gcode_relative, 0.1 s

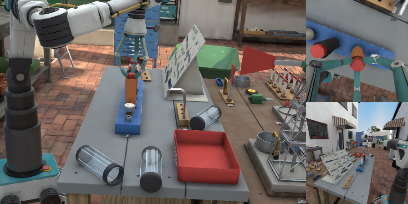R 357 -443 172, -5 0 -100, -55 -84 2, 26, tips 0 -18 199, 18 11 199, -17 10 199. Base. Camera -129 -1680 574, 40 85 -36, 91 -40 6

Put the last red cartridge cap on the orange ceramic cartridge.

G91 G1 X0.0 Y0.0 Z0.0 A0.0 B0.0 C0.0 S11.2
M100 (thumb) 0.0 -3.2 0.8
M100 (index) 3.2 2.8 1.3
M100 (middle) -4.3 3.2 1.8
